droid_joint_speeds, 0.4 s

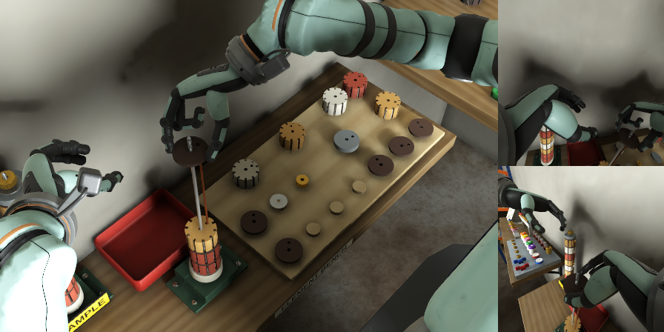R joints 57 29 -38 107 84 -78 75, 455 63 318, -29 56 -78, 88 48 2, 24, tips 13 13 104, 13 63 106, 6 37 54. L joints 27 45 4 126 91 -85 91, 469 181 380, 8 -81 -57, -100 -9 -1, 40, tips 13 -13 104, 18 -65 105, 4 -66 105. Torso joints 267. Base. Camera 32 378 949, 44 -43 -79, -71 -70 -2

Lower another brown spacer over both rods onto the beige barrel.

[-0.41, -0.14, -0.09, -0.18, -0.34, 0.31, -0.46, 0.88, 0.000, 0.000, 0.000, 0.000, 0.000, 0.000, 0.000, 0.000, 0.000, 0.00, 0.00, 0.00, 0.00, 0.00, 0.00, 0.00, 0.50, 0.000, 0.000, 0.000, 0.000, 0.000, 0.000, 0.000, 0.000, 0.000, 0.001, 0.000, 0.000, 0.000]
